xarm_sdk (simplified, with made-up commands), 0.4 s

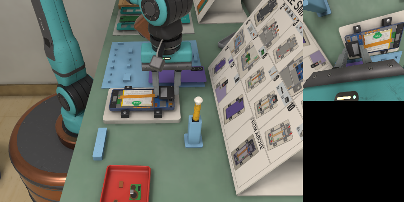R 494 -178 914, 1 1 -100, -94 -35 -1, 38. Camera 679 -702 1364, -30 69 -66, 93 37 -3
arm.set_servo_cartesian([494.4, -177.8, 913.6, -179.5, 0.4, -69.4])
arm.set_gripper_position(290)

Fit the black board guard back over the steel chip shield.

arm.set_servo_cartesian([496.0, -191.0, 904.4, -179.7, 0.0, -69.5])
arm.set_gripper_position(274)
